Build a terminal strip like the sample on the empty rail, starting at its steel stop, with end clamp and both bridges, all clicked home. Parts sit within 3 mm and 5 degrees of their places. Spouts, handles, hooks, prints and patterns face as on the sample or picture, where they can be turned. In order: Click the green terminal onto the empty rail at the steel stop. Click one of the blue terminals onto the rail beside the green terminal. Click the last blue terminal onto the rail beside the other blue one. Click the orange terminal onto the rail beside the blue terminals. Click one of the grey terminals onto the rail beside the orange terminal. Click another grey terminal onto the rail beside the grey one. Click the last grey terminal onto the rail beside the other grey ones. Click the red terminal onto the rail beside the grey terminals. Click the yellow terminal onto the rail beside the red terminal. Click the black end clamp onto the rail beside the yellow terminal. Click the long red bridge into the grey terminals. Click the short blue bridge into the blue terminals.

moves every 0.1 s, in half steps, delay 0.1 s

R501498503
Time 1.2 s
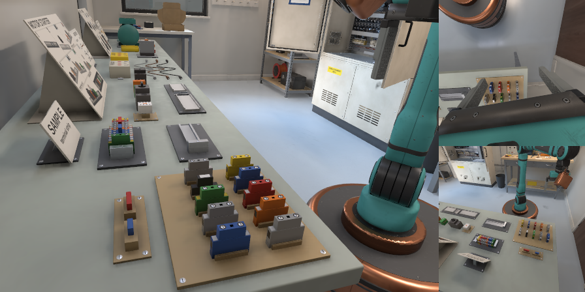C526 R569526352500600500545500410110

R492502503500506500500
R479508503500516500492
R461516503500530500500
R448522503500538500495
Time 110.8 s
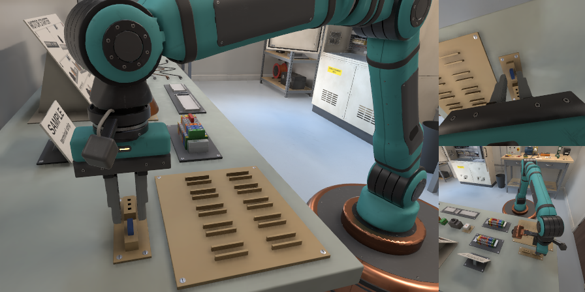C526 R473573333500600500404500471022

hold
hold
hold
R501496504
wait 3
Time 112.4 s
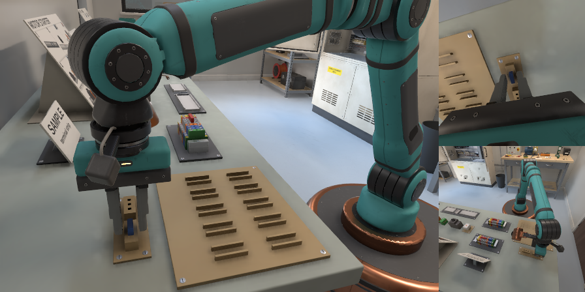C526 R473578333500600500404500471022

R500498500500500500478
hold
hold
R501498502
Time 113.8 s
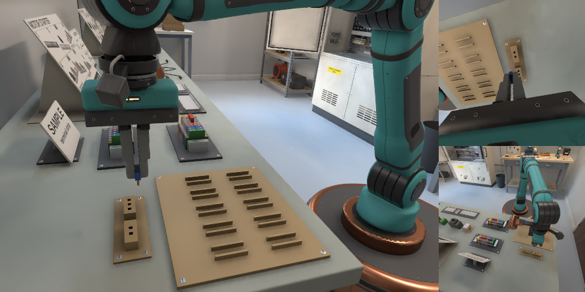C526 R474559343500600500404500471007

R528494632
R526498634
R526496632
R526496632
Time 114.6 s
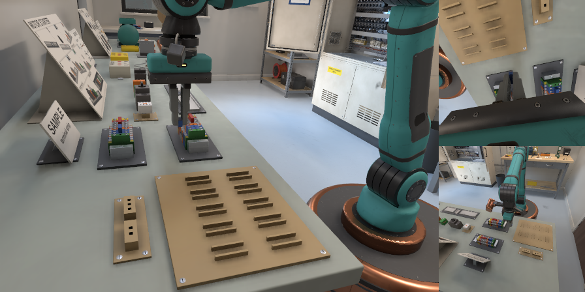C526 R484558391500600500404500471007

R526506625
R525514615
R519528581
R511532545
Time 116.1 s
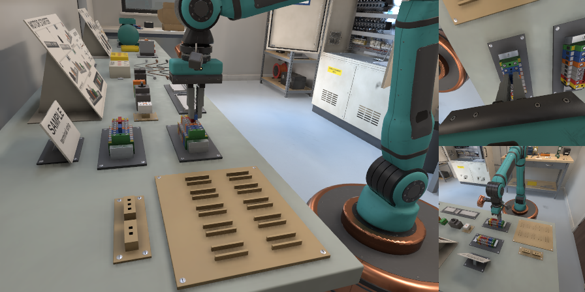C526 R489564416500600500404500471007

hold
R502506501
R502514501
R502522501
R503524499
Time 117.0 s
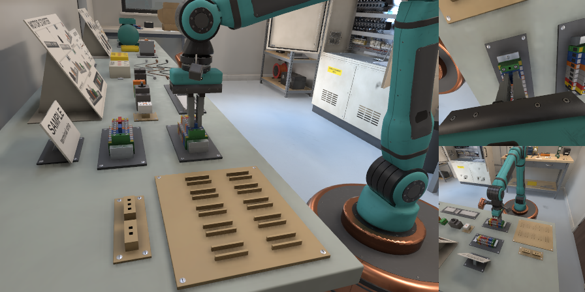C526 R489569416500600500404500471007

R502530501
hold
R502520501
R502508501
R502500501
R502494501
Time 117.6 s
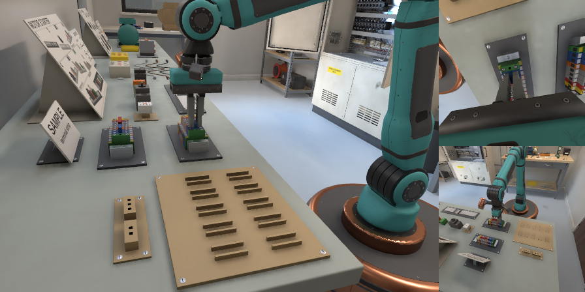C526 R489569416500600500404500471007

hold
R502492501
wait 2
R502494501500500500515
hold
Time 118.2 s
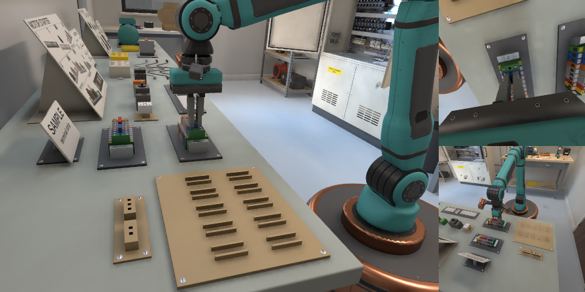C526 R489569416500600500404500471010

R503488499
R503476499
R503448499
R502424501
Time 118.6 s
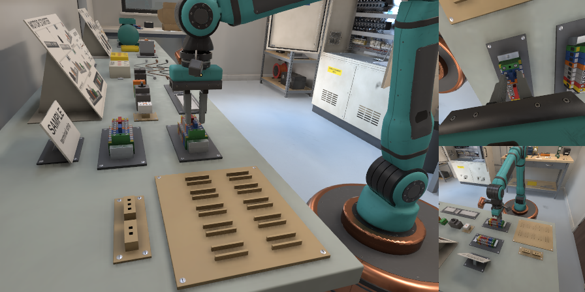C526 R489566416501600500404501471022

R502410501
R502410501
R502426499
R502448499
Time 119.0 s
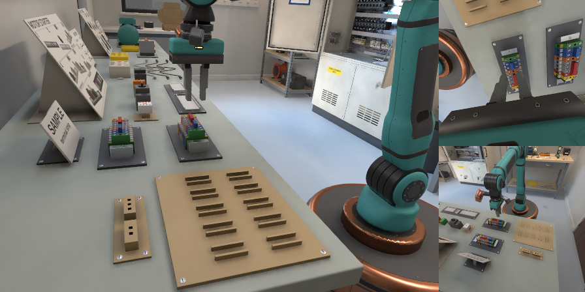C526 R489551416500600500404500471022

R502472499
hold
R502496501
hold
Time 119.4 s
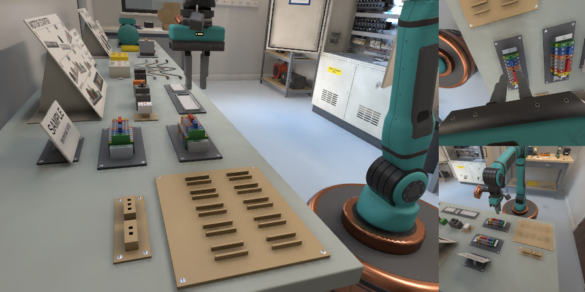C526 R489547416501600500404501471022

hold
hold
hold
hold
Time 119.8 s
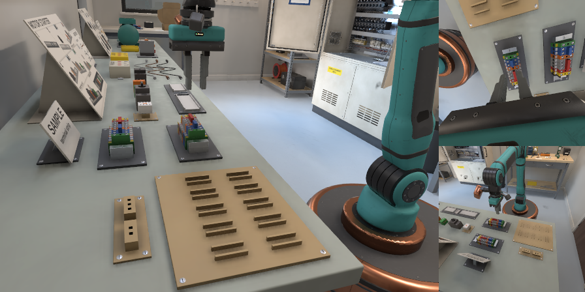C526 R489547416501600500404501471022

hold
hold
hold
hold
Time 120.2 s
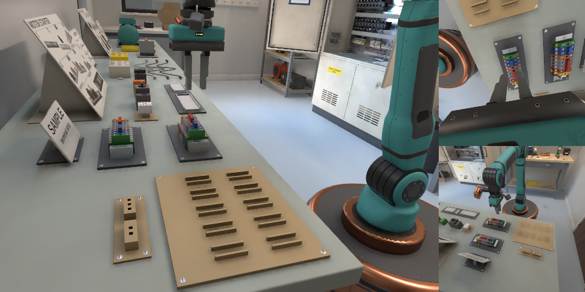C526 R489547416501600500404501471022

done
